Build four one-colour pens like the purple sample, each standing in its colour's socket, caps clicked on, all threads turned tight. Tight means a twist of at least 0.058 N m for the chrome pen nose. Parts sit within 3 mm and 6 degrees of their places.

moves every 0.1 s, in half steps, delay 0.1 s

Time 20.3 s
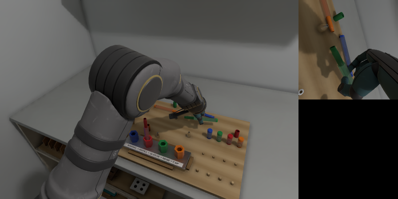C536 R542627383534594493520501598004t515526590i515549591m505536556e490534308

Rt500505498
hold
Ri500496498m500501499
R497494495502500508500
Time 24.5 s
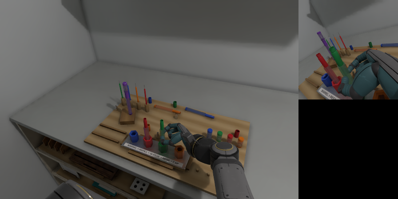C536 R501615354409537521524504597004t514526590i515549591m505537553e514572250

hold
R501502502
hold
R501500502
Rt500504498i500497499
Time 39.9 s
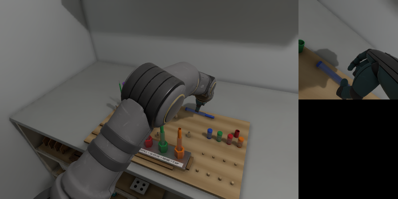C536 R543626400488599507555501583013t514521590i514557592m505537562e499545313

hold
R501518497
R503536496
R503548496
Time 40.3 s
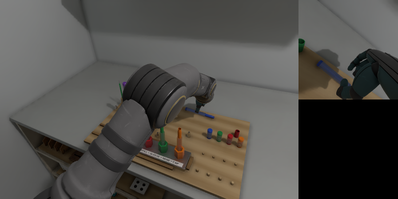C536 R543629400488599507555501583013t514521590i514557592m505537562e500546313

R501544497
R500528500
hold
hold
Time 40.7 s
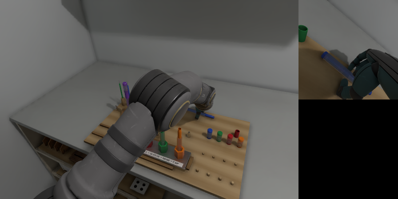C536 R543635399488599507555501583013t514521590i514557592m505537562e502549315

hold
Rt500503500i500497500
Rt501505500i501495500
hold
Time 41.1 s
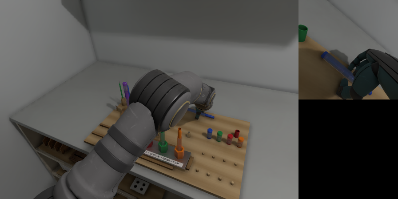C536 R543635399488599507555501583010t514523590i515555592m505537562e502549315

Ri501495500
Rt500502500i500495500
Rt500498500i499500500
Rt500500499i500498499m500500499
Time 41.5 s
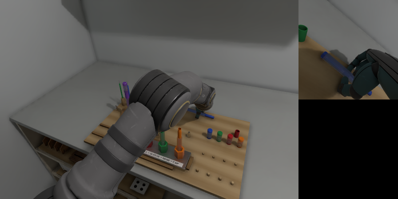C536 R543635399488599507555501583006t515526591i515551592m505537562e502549315

Rt500502498i501497497m500500497
R502498499
R502484499t500504499i500496499m500500497
R502468499i500497500m500500497
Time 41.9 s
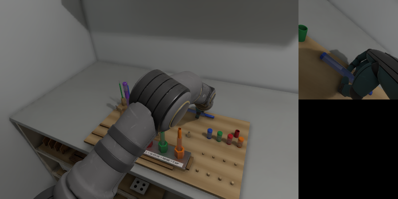C536 R543635399488599507555501583005t515526590i516550590m505537559e502549315

R500458500
R500460500t501504499i501496499m500500497
R500472500
Rm500500498
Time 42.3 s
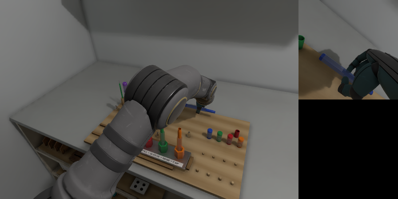C536 R543628399488599507555500583004t514526590i515549591m505537556e500546313

Rm500500498
hold
hold
R483488493489500492500
R462474487474500484500
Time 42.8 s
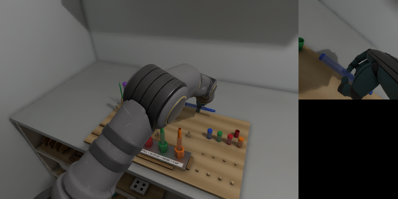C536 R543627399488599507555501583004t515526590i516549591m505537554e500545313

R435460477458500474500
R416456466447500466500
R402454457449500456500e376448515
R395456452455500446500t501505498m500501499e377454499
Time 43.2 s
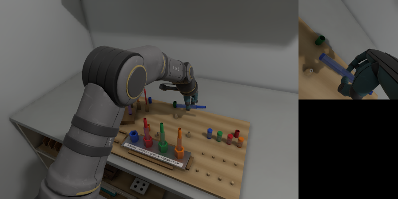C536 R531620393506598480556513582004t515526590i516549591m505537554e484537318

R392460449462498443500
R392464449466498441500
R392466449467498438500
R394468448469498437500
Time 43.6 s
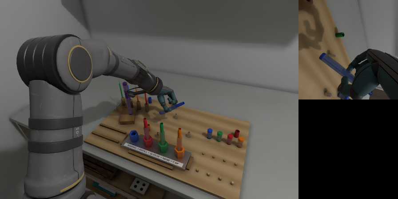C536 R509612382543579457560511579005t515526590i516549591m505538553e459528316

R392470449469500437500
R392474449470502439500
R394478450468504440500
R402484453468504445500
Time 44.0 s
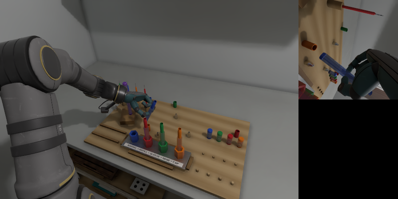C536 R490606372568547444563501578005t515526590i516549591m505538553e447530317

R422494461473504455500
R443502471479504468500
R469504482
R487502493495502494500
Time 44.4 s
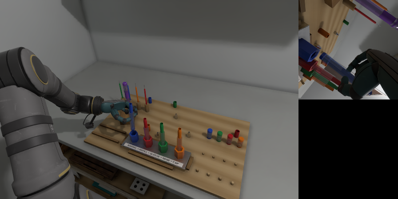C536 R479604366575524438564497577005t515526590i516549591m505538553e440535320

hold
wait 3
R504500500
hold
hold
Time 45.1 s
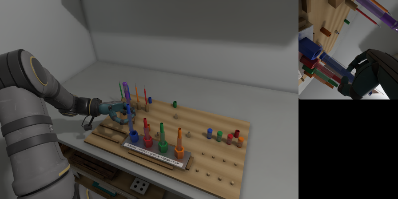C536 R478605366575522438564498577005t515526590i516549591m505538553e438536321

hold
R504506500496508496500
R506510499491514491500
R506514499491512491500
R505516497496506496500
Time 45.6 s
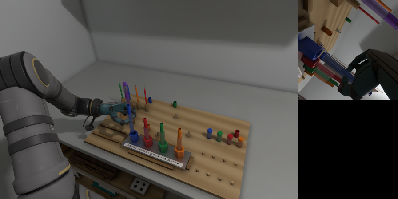C536 R478606366572517433568498573005t515526590i516549591m505538553e437539325

R504518498
R502520499
R502524499
R502528499
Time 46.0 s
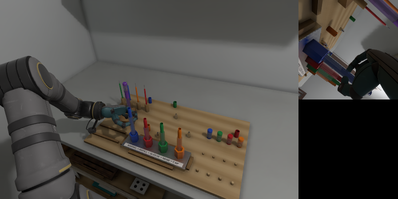C536 R478609365571515432569498572005t515526590i516549591m505538553e437541326

R502530499
R502528499
R502518499
hold
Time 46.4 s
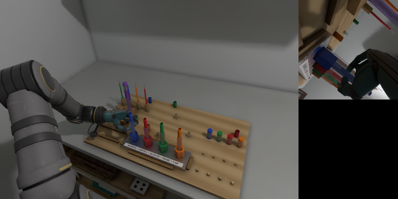C536 R478615365571515432569498572005t515526590i516549591m505538553e436545329

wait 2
Rt501503499i500498500
Rt501500500i500499500
Rt500499500i500501500
Rt500498500i500502500
Rt500497500i500503499
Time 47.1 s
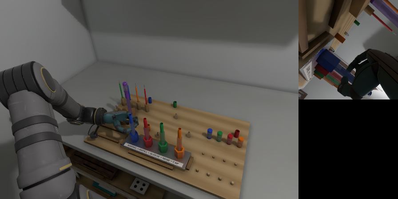C536 R478615365571515432569498572006t515525590i516550592m505538553e436545329

hold
Ri500502500
Rt499501500i499503501m500499504
R494492505501500502500m500500505
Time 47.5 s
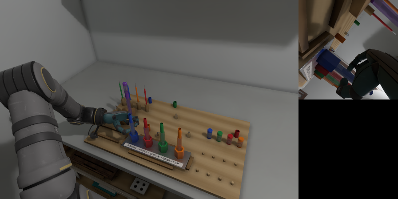C536 R478615365571515432569498572010t515523591i516553591m505538553e436545329

R481478516504500504500m500500505
R464458527514500515500m500500505
R447436538527500527500m500499504
R439420548539500538500m500499504
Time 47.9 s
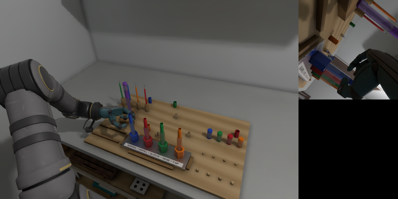C536 R474610369570524433569498572009t514524591i515555592m505537559e436543327

R436414559547500544500
R441418574548500547500
R450426588548500547500
R465440600548500547500
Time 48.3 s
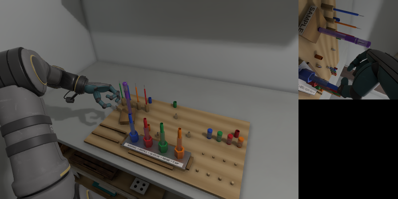C536 R460595384556565448570497571009t514524590i515555592m505536562e440534319

R481458610550500546500
R502478615550500546500
R525500617552500546500
R546520605551500544500
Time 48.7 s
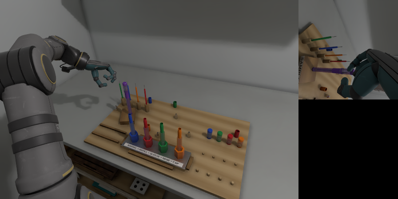C536 R457590403535589470572496570009t514524590i515555592m505536562e443535322

R562536588548500543500
R564540562540500536500
R555538535531500527500
R538528514520500517500
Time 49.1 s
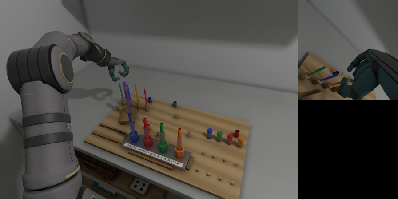C536 R466596419510599497573494568009t514524590i515555592m505536562e450535324

R521514503
R509506500504500503500
R504502498
hold
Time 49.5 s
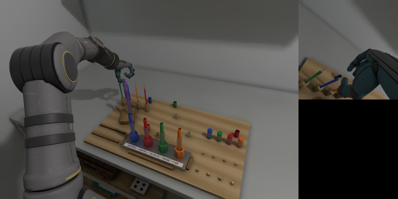C536 R470599421505600503574494568009t514524590i515555592m505536562e453534323

hold
R504518500501500502500
R506534499
R506544499
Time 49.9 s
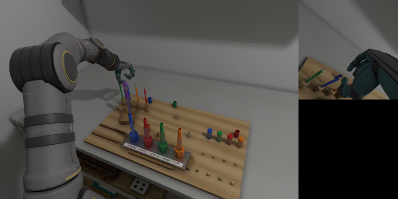C536 R470601421505600504574494567009t514524590i515555592m505536562e453534323

R504540498
R502526499
R502512499
hold
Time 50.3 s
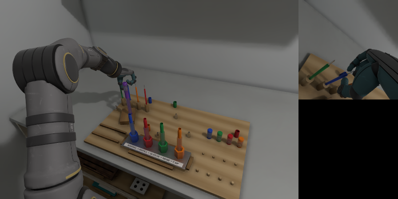C536 R470607420504600504574494567009t514524590i515555592m505536562e453535325

hold
hold
R500498500
R497498499
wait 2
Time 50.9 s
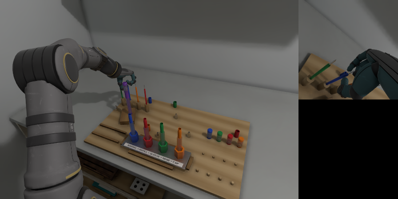C536 R470608420504600504574494567009t514524590i515555592m505536562e452536325

hold
Rt500503500i500497500
Rt501505500i501495500
Ri501495500
Ri501494500
Rt500501500i500495500
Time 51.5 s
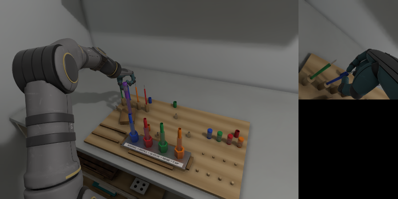C536 R470607420504600504574494567003t515528591i515550592m505536562e452536325

Rt500501500i500495500
Rt500502500i501495499
Rt500503500i501495499
Rt500500499i500499499
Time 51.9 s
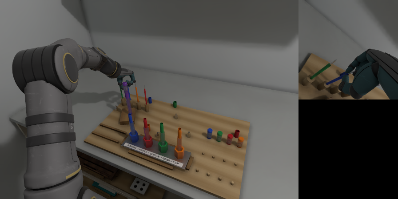C536 R470607420504600504574494567000t515529591i516546592m505536562e452536325

Rt500502498i500498498m500500499
Rt500503498i500497498m500500497
R502492499t501504498i501496498
R502484499m500500497
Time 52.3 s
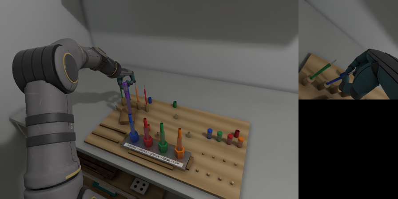C536 R470607420504600504574494567000t515530590i516545591m505536561e452536325

R502476499m500500497
R502474499t500504499
R502476499500502500500m500500497
R503480501
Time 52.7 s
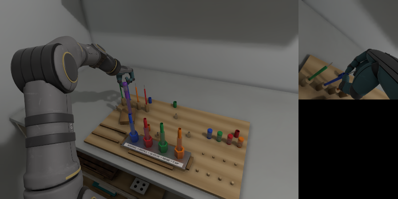C536 R470603420504600504574494567000t515530590i516544591m505536557e453534324

hold
R502494499m500501498
R502498499
hold
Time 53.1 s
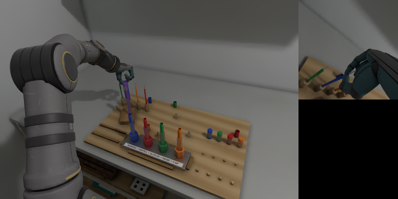C536 R470602421504600504574494567000t515530590i516544592m505537556e453534324

hold
R502480499
R504460498
R513452496
R526456489500502500500
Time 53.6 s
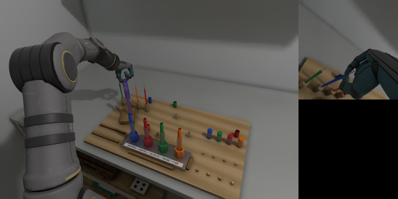C536 R470597420505600504574494567000t515530590i516544592m505537554e453533322

R537452470500506500500
R539444445500508500500
R533438419500508500500
R524440401502508499500
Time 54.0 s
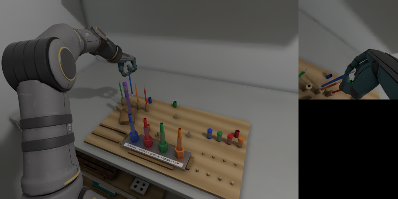C536 R475589415505600504576494565000t515530590i516544592m505537554e455529317

R515446392500510500500
R509450388499510498500
R505454386499510498500
R500458384499510498500
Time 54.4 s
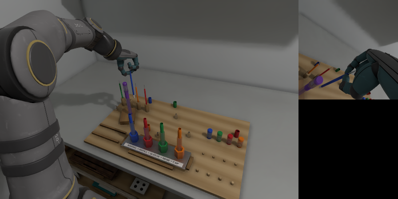C536 R479579396505600505580493560000t515530590i516544592m505537554e457521298

R496466386500510500500
R495474393498510501500
R495486415t502504498i500497499
R496498439497506499500
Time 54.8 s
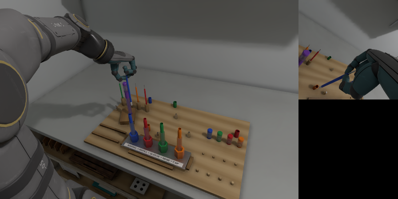C536 R478572375506600505583492555000t515530590i516544592m505537554e459518278

R497504468
R500502487
hold
hold
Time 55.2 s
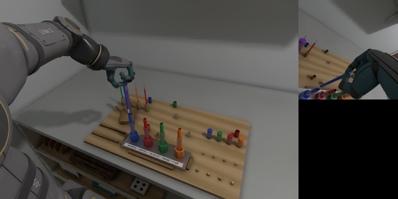C536 R477572367507600504584492553000t516530590i516545592m505537554e460519270

hold
R501502502499500498500
R501504502497500495500
hold
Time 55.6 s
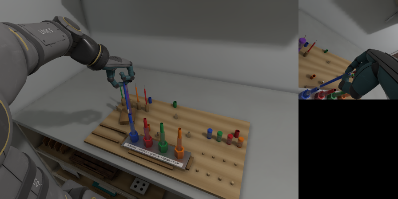C536 R477572366508600504584491553000t516530590i516545592m505537554e460519271

R500504500
R500504500
R503504501
R503504501
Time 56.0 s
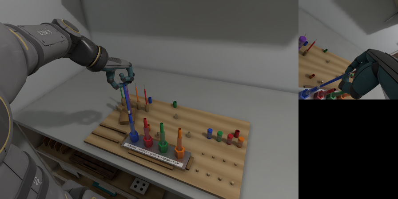C536 R477573366509600503584491553000t516530590i516545592m505537554e460519271

R503506501
hold
R502504499
hold
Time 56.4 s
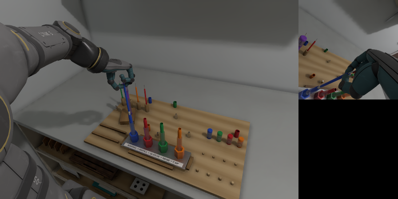C536 R477574366509600503584491553000t516530590i516545592m505537554e460519271

R503502501
R501500502t500503499i501496498
hold
hold
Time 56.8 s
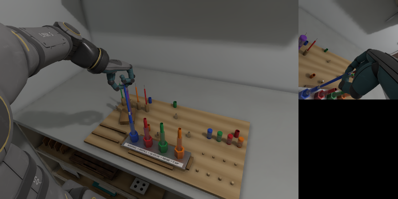C536 R477574366509600503584491553000t516530590i516544592m505537554e460519271

hold
R503520501
R503540501498500501500
R502554499
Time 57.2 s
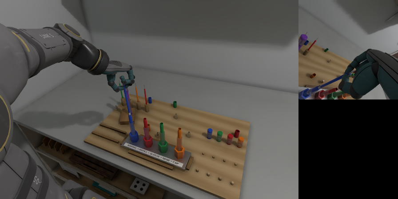C536 R477577366509600503584491553000t516530590i516544592m505537554e459519272

R502560499
R502562499
R503562501
R502562499
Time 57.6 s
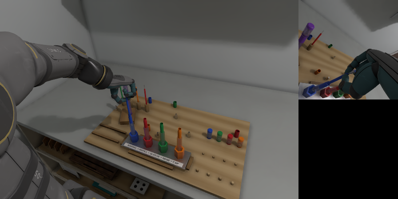C536 R477587366509600502584491553000t516530590i516544592m505537554e459518274

R502560499
R502554499
R503542501
R503524501
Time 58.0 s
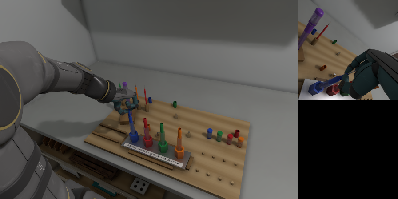C536 R477598366509600502584491553000t516530590i516544592m505537554e458518279

hold
R500502500
hold
hold
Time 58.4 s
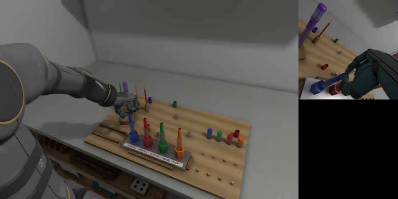C536 R477600366509600502584491553000t516530590i516544592m505537554e458518280

hold
Rt500503499i500497499
Rt500501500i500499500
Rt500499500i500501500
Rt500498500
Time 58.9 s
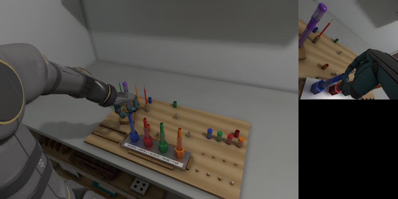C536 R477600366509600502584491553000t516530590i516544592m505537554e458518280

Rt500498500i500502500
Rt500497500i500503500
Rt500495500i499508500m500500501
Rt499494501i499509500m500499504
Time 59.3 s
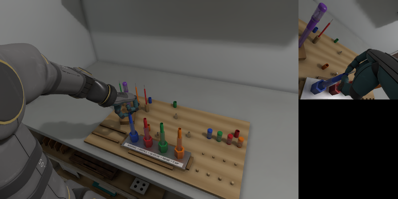C536 R477600366509600502584491553002t516527591i516546592m505537554e458518280

Rt499497500m500499506
Rt499500500m500499506
R503496501m500500504
R501480502
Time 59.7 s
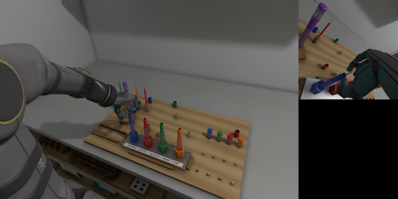C536 R477600366509600502584491553010t515523591i515555592m505536560e458518280

R503462505m500500501
R506454526m500500501
R513458554
R523472587499500503500
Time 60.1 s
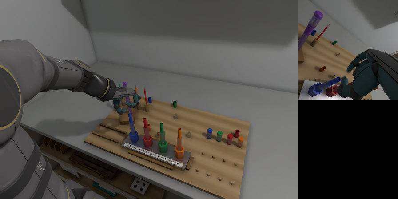C536 R478594369509600502584491553009t514524591i515555592m505536562e458518281

R530488608
R533502620502498504500
R534512622
R532522618502500504500
